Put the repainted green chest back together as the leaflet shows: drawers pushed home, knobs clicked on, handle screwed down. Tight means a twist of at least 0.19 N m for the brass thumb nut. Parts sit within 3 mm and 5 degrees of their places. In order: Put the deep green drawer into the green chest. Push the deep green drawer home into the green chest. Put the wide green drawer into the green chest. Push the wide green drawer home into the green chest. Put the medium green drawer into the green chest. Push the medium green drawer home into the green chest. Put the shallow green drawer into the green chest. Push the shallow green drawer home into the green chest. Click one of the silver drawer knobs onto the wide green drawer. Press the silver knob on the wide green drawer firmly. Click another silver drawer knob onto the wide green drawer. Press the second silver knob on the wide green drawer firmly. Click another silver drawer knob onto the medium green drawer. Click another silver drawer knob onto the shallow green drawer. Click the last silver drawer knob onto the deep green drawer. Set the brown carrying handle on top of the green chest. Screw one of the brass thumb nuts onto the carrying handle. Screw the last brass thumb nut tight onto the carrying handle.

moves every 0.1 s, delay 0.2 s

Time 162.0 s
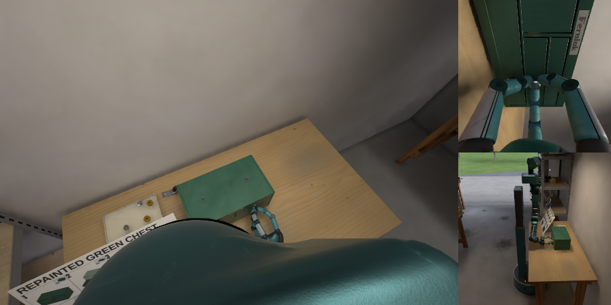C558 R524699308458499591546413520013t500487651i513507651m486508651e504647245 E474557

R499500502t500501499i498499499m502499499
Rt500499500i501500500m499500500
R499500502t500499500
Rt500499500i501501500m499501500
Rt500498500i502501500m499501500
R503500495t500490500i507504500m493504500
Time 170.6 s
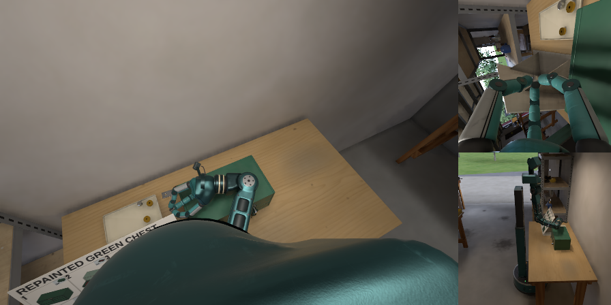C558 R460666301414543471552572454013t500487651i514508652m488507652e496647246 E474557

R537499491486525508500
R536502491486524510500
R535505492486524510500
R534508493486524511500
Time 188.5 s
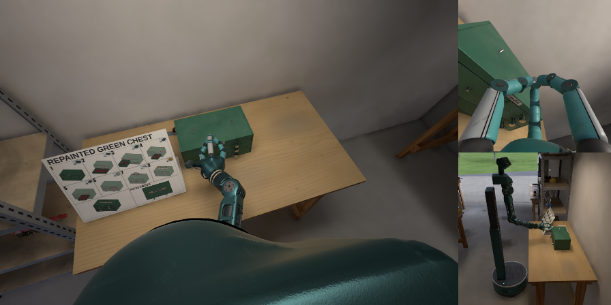C558 R481668367487496599581442508012t500488651i512507652m485509651e495647247 E474557

R490540487504493471500t499524485i465485473m536481469
R489541490504493472500t499524485i465485473m536481469
R490533498503494477500t499524485i465485473m536481469
R491522505502496484500t499523485i465486473m536481469
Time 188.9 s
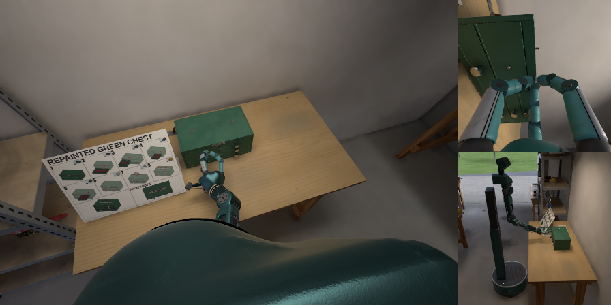C558 R476687360475497597544410509012t500488651i512507652m485509651e494647245 E474557

R495511506501498492500t499523485i465486473m536481469
Rt499523485i465486473m536481469
Rt499523485i465486473m536481469
Rt499523485i465486473m536481469
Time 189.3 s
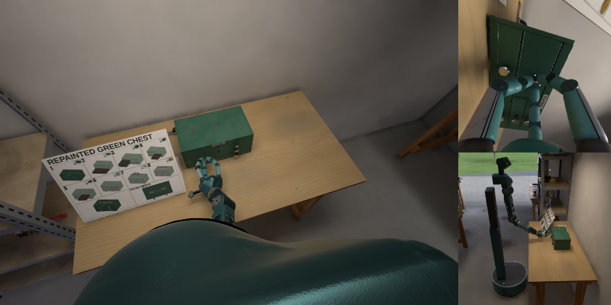C558 R473695360469500595525403508013t500488651i512507652m485509651e494647248 E474557

R500500500t499523485i465486473m536481469
Rt499523486i465486473m536481469
Rt499523486i465486473m536481469
R497500502503504501500t499523486i465486473m536481469
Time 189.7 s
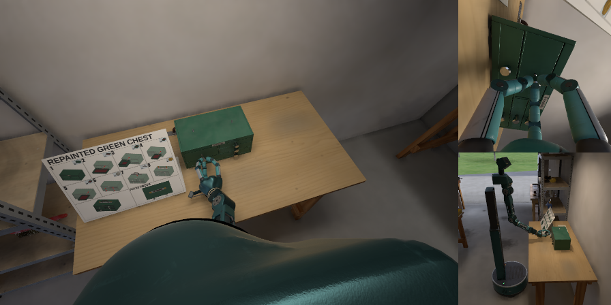C558 R473695361470500595525403508013t500488651i512507652m485509651e494647249 E474557

R494501502507508502500t499523486i465486473m536481469
R495502501506507502500t499523486i465486474m536481469
R498502502t499523486i465486474m536481469
R499501505t499523486i465486474m536481469
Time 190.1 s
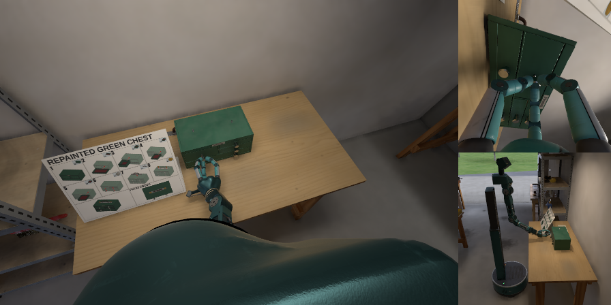C558 R471695361476494597527404500013t500488651i512507652m485509651e493647250 E474557

R498500506t499523486i465486474m536480469
R498500506t499523486i465486474m536480469
R498500506t499523486i465486474m536481469
R498500505t499523486i465486474m536481469
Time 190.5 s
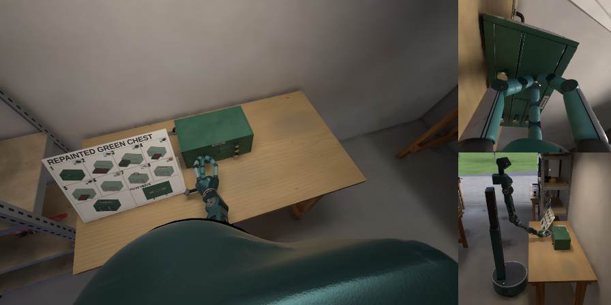C558 R471696363478493597527404499013t500488651i512507652m485509651e493647251 E474557

R499500504t499523486i465486474m536481470
R499500504t499523486i465486473m536481470
Rt499523486i465486473m536481470
Rt499523487i465486474m536481470
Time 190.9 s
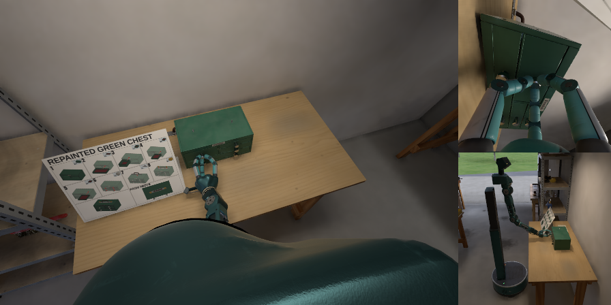C558 R470696365478493597527404499013t500488651i512507652m485509651e493647254 E474557

Rt499523487i465486474m536481470
Rt499523487i465486474m536481470
R500500502t499523486i465486473m536481469
R500500500t499523486i465486474m536481470
R501500497t499523486i465486474m536481470
R502500494t499523486i465486473m536481469
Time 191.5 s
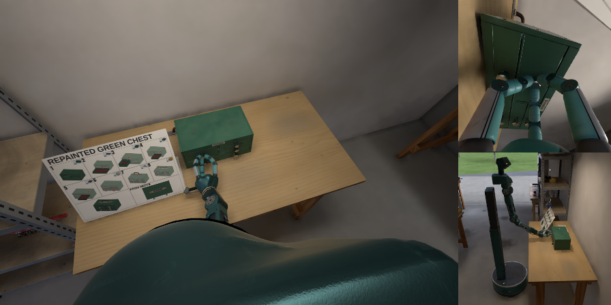C558 R470696364478493597527404499013t500488652i512507652m485509651e493647253 E474557

R502500493t499523486i465486473m537480468
Rt499522486i465486473m537480468
Rt499522486i465486473m536481468
Rt499523486i465487473m536481468
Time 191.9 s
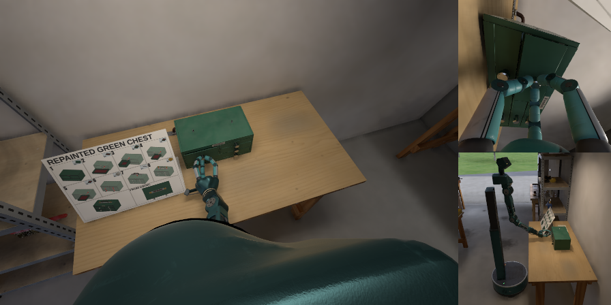C558 R471696362478493597527404499013t500488652i512507652m485509651e493647251 E474557

Rt499522486i465487473m536481468
Rt499522487i465487474m536481470
Rt499522487i465487474m536481470
R499500503t499522486i465487473m536481469
R498500506t499522486i465487473m536481469
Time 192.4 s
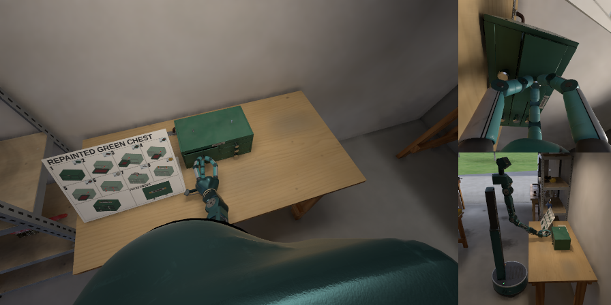C558 R471696362478493597527404499013t500488652i512507652m485509651e493647251 E474557

R497500508t499522487i465487474m536481470
R498500507t499522487i465487474m536481470
R498500505t499522487i465487474m536481470
Rt499522487i465487474m536481470
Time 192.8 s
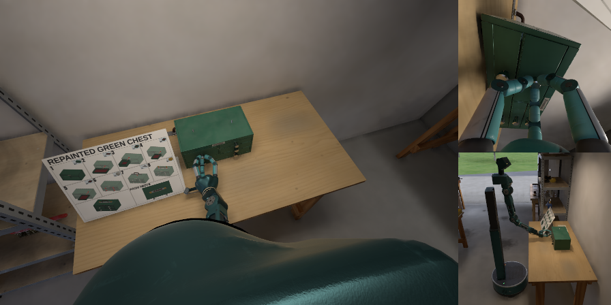C558 R470696364478493597527404499013t500488651i512507652m485509651e493647253 E474557

Rt499522487i465487474m536481470
Rt499522487i465487474m536481470
Rt499519489i469488478m532483475
R499500503t500508496i486495493m515492492
R500500502t500499500i500500501m500500501
Rt500499500i501500500m499500500
Rt500498500i501501500m499500500
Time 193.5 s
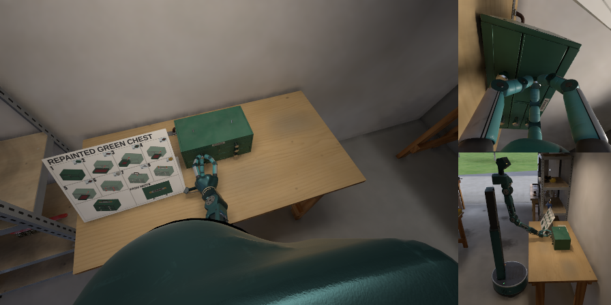C558 R470696365478493597527404499013t500488652i513507652m484509651e493647254 E474557

Rt500498500i501501499m499501499
R500500501t500495500i503502499m497502499
R503500490t500488500i510506499m490506499
R507498477500501501500t500486501i512507500m489506501
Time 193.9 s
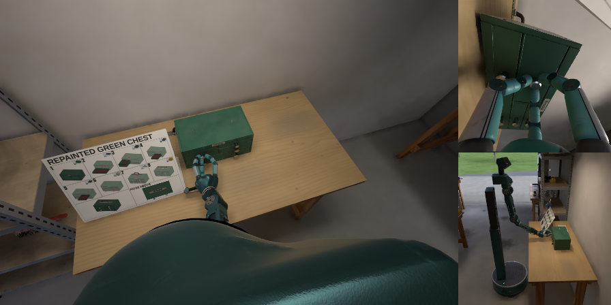C558 R470696365478493597527404499019t500485652i515509652m482510652e493647253 E474557

R512488475499503509500i509505501m493504501
R515473483498505520500t500495500i504502501m499501501
R514465493497506527500
R512465500497507528500
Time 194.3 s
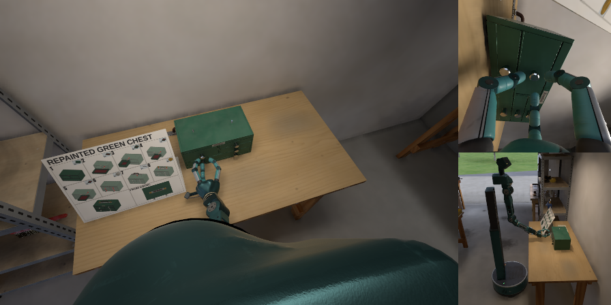C558 R474692357481492598536407500044t500471653i526515652m472516652e494647242 E474557

R510466507497508528500
R509466512498508528500
R508465515498507528500
R508466516498507528500
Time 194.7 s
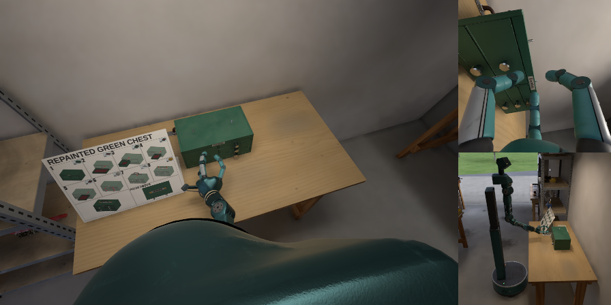C558 R479680357493493599566425499044t500470652i526515653m474515652e494647238 E474557

R508466516498507528500
R508468516499507528500
R505478512499504519500
R502491505500502508500
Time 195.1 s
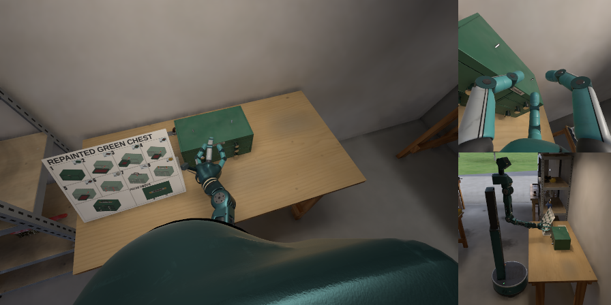C558 R483664364508497600592463492044t500470652i526515653m474515652e494647241 E474557

hold
hold
hold
R500500500
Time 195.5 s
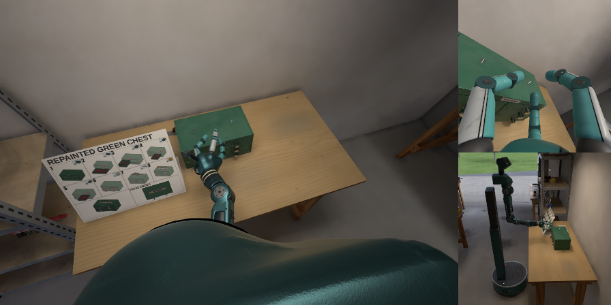C558 R484660366511499599596474489044t500470652i526515653m474515652e494647241 E474557

B500500498
B500500492
B500500481
B500500468
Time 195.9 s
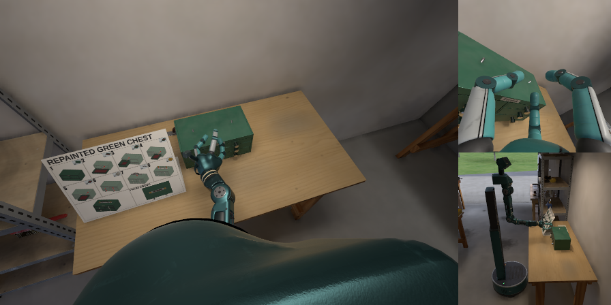C558 R484660366511498599596474489044t500470652i526515653m474515652e494647242 E474557

R501500500 B500500457
B500500447
B500500439
R501499500 B500500431
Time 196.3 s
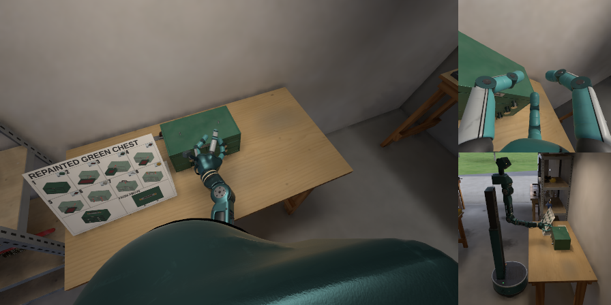C558 R484660366511498599596474489044t500470652i526515653m474515652e494647241 E474557

R501499500 B500500426
R501500500 B500500422
B500500419
B500500418
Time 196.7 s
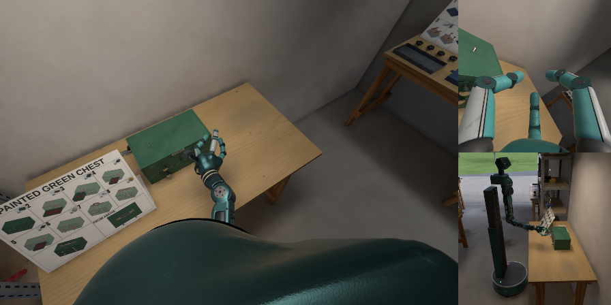C558 R485660366511498599596474489044t500470652i526515653m474515652e494647241 E474557

B500500420
B500500423
B500500428
B500500434
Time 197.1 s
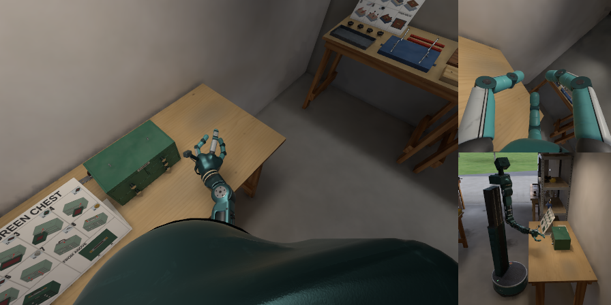C558 R485660366511498599596474489044t500470652i526515653m474515652e493647241 E474557

B500500442
B500500451
R499500500 B500500461
B500500472
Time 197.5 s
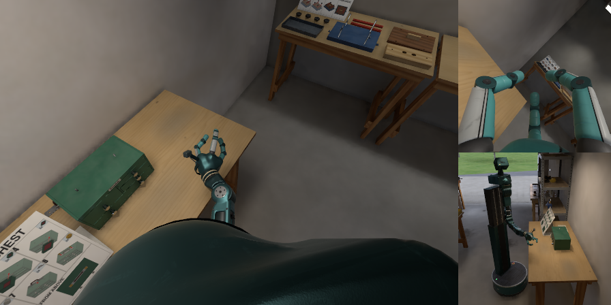C558 R485660366511498599596474489044t500470652i526515653m474515652e494647242 E474557

B500500484
R498500500 B502500496
B508500507
R499500500 B518500518
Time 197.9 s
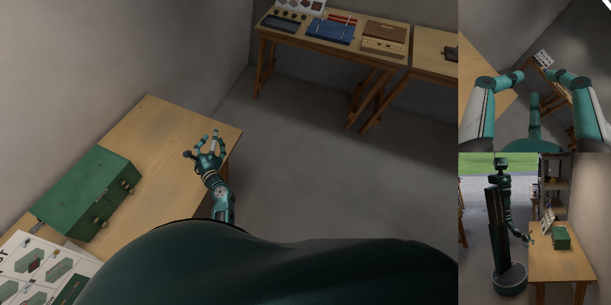C558 R484660367511498599596474489044t500470652i526515653m474515652e494647242 E474557

B529501528
B539501537
R497503504 B548502545
R497502503 B556503552
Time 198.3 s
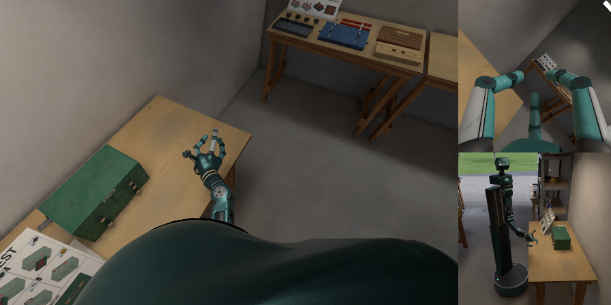C558 R484659367511498599596474489044t500470652i526515653m474515652e494648241 E474557

B561503558
R498500500 B565504560
B568504564
B570504564
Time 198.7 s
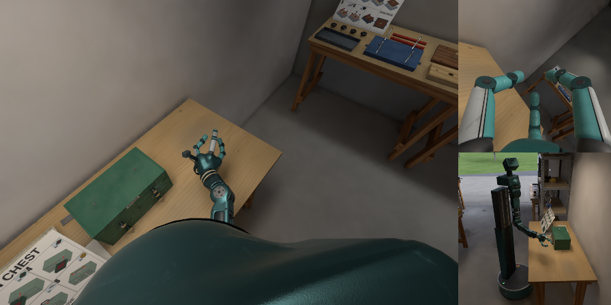C558 R484660366511498599596474489044t500470652i526515653m474515652e495647239 E474557

B569504564
B566504562
R499499499500499500500 B562504558
B556503551
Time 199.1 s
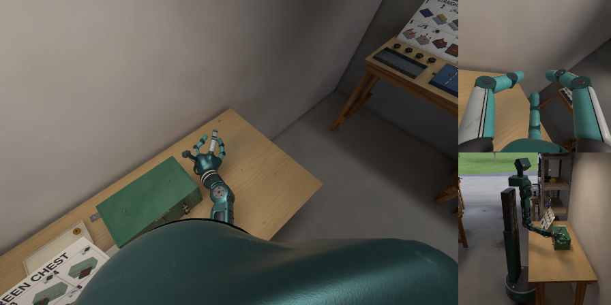C558 R484660366511499599596474489044t500470652i526515653m474515652e496647238 E474557

B548502544
R501499498 B539502536
R502499498 B530501528
B519501517
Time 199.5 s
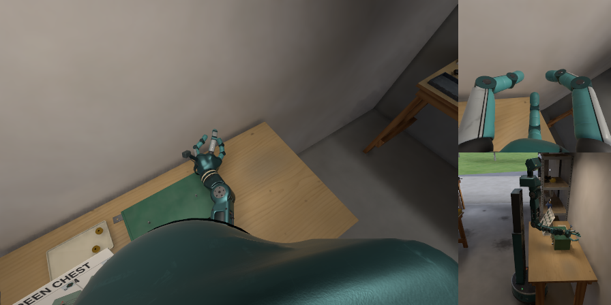C558 R484660366511499599596474490044t500470652i526515653m474515652e496647239 E474557

R503498498 B509501507
R503498497
hold
hold
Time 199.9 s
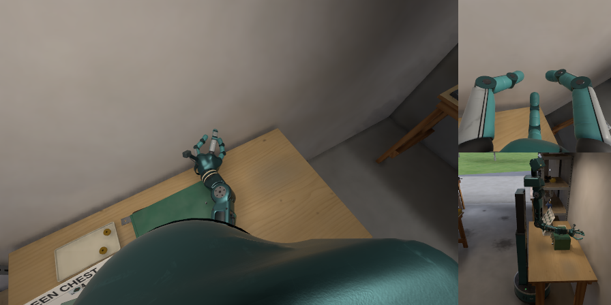C558 R484660366511499599596474489044t500470652i526515653m474515652e495647241 E474557

hold
hold
hold
R500500500500501500500
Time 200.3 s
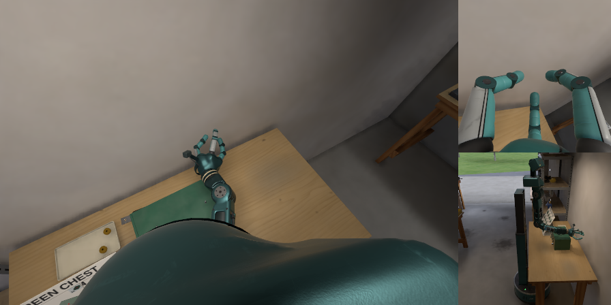C558 R484660366510498599596474489044t500470652i526515653m474515652e494647242 E474557

hold
hold
hold
R483509494490495498500 B500500500
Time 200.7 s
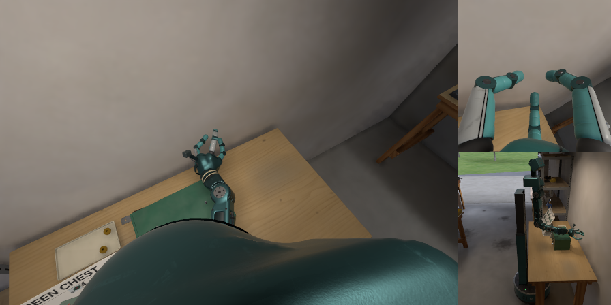C558 R484660367511498599596474489044t500470652i526515653m474515652e494647242 E474557

R468519487480490496500
R462523482475488494500
R463523482474489494500
R463522483474490493500
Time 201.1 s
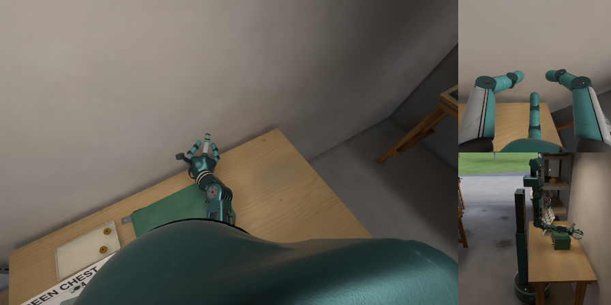C558 R473666362500521598595468506044t500470652i526515653m474515652e494647240 E474557

R462522483474491493500
R462522482473491493500
R463520481473491493500
R463519479474491493500
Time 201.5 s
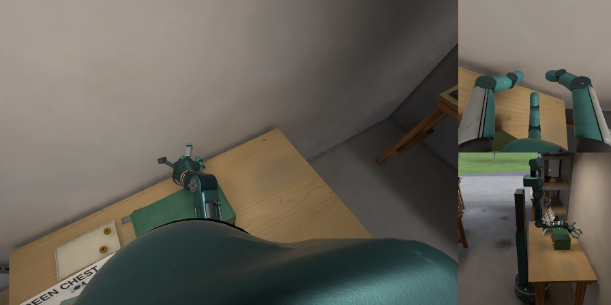C558 R459676355493551585590466528044t500470652i526515653m474515652e493647245 E474557

R463519478474491493500
R463519476473491493500
R462518475473490493500
R463518472474490492500
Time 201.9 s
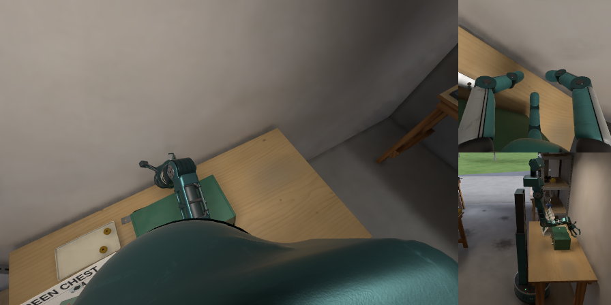C558 R444685345491580559581471551044t500470652i526515653m474515652e488646258 E474557

R464518469474491492500
R465518466474491493500
R465517465474491493500
R468515466476492494500
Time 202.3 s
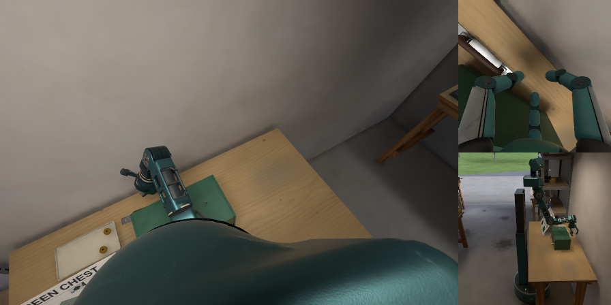C558 R427694329497598520569488572044t500470652i526515653m474515652e474638274 E474557

R471514467479493495500
R478512473484494496500
R489506486491497498500
hold
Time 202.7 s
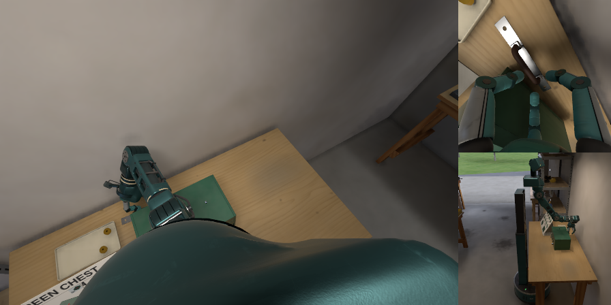C558 R416700316505600492561504579044t500470652i526515653m474515652e464631282 E474557

hold
R501500500
hold
R500505499
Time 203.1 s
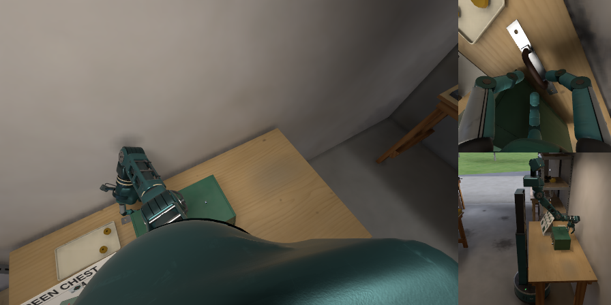C558 R414700314506599487560507580044t500470652i526515653m474515652e460627285 E474557

R500515498
R500520498
R499517501
R499510503501500500500
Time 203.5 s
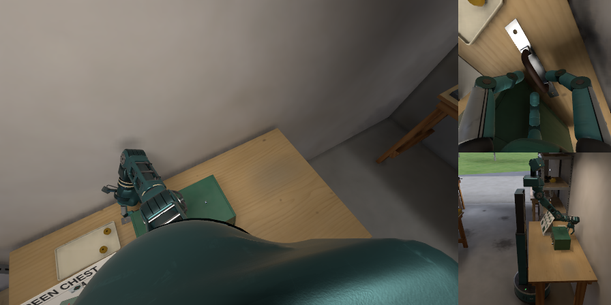C558 R414705313506599487560507580044t500470652i526515653m474515652e460627286 E474557

hold
hold
hold
Ri493496500
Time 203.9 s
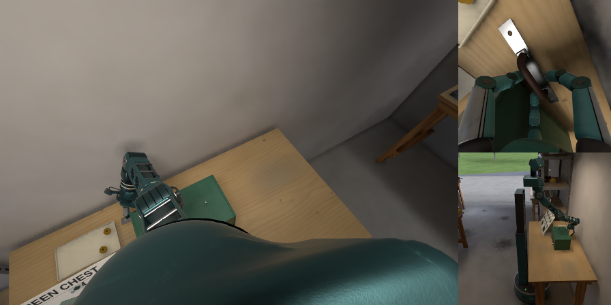C558 R414708314506599488560507580044t500470652i526515653m474515652e458624288 E474557

Ri492496502
Ri492495501
Ri490494499
Ri488493497
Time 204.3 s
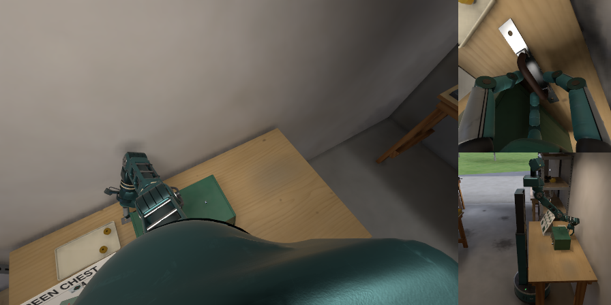C558 R414708314506599488560506580040t500470652i521512654m474515652e458624288 E474557

Ri488493497
Ri491495497
Ri489493495
Ri487492494
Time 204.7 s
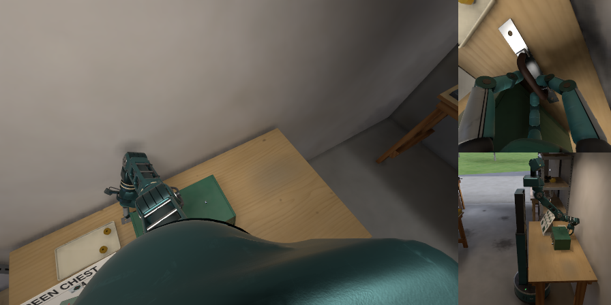C558 R414708314506599488560506580032t500470652i510506652m473515653e458624288 E474557

Ri486492493
Ri485491491
Ri484491489m501499500
R500498500
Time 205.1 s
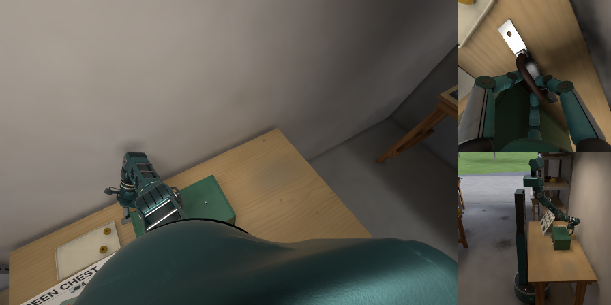C558 R414708314506599488560506580031t500469652i508505653m473516653e458624288 E474557

R499486500t500502500i484491489m502498499
R499474500
R500478500
R501490499
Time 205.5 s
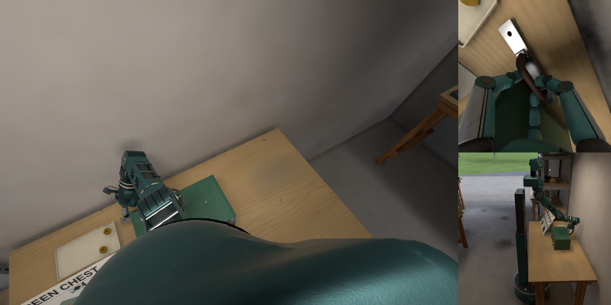C558 R414703314506599488560507580031t500469653i508504652m473516653e460627285 E474557

hold
R500500500
hold
hold
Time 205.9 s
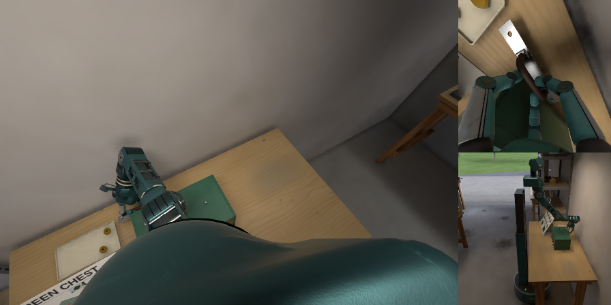C558 R414701314506599488560506580031t500469653i508504652m473516653e460628285 E474557

R494497494501489501500
R489495488502478502500
R485495485503473502500
R484496486503473501500
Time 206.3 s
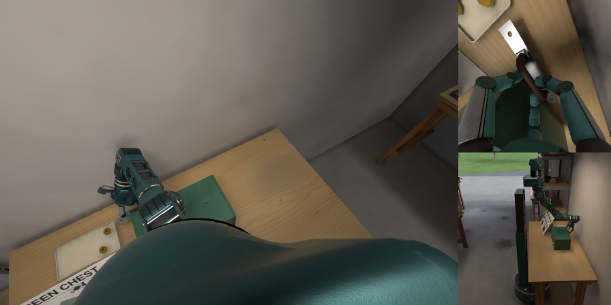C558 R412700312506599489551506586031t500469653i508504652m473516653e459627285 E474557

R484496487503473501500
R485496488503473501500
R486496489503473500500
R486496490503473500500
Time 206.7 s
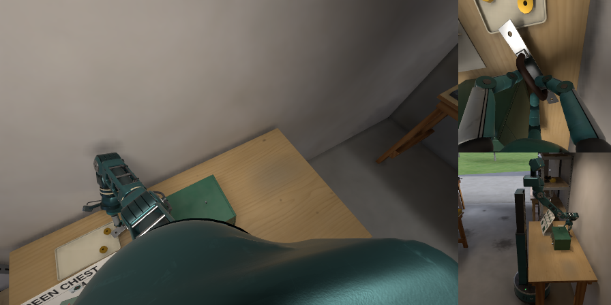C558 R406699307507600497514503599031t500469653i508504652m473516653e452623283 E474557

R487495490503473500500
R488496490502473499500
R488495491502473499500
R488494493502473499500
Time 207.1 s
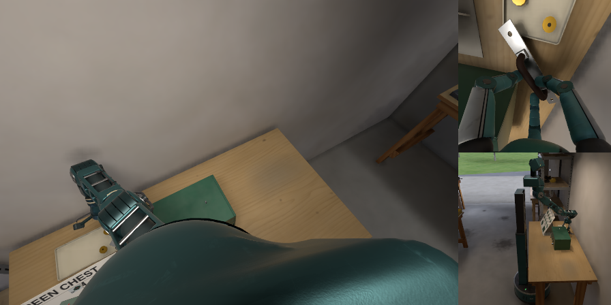C558 R400697303506600504474498597031t500469653i508504652m473516653e443618281 E474557

R489494494502473500500
R490493494502473500500
R491494495502473499500
R490494496502474499500
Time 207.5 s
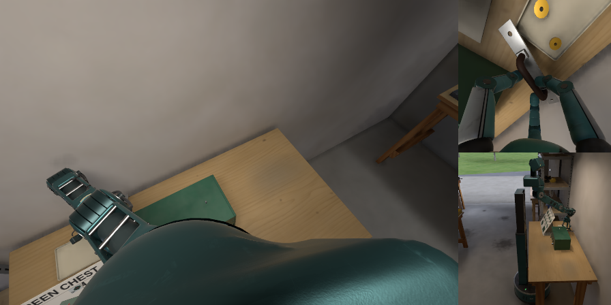C558 R395695300505600509438496579031t500469653i508504652m473516653e434610278 E474557

R490493498502474499500
R490493499501473499500e496500489
R490493501501473499500e498503489
R491493503502473499500e499505489
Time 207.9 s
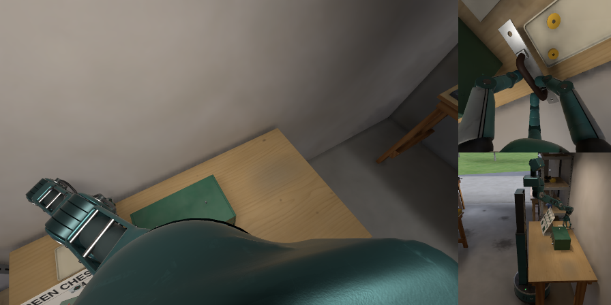C558 R391693299501599513413495549031t500469653i508504652m473516653e428605275 E474557

R491492505502473499500e502505489
R492492505502473499500e503510490
R493491507503473498500
R495490509503473498500
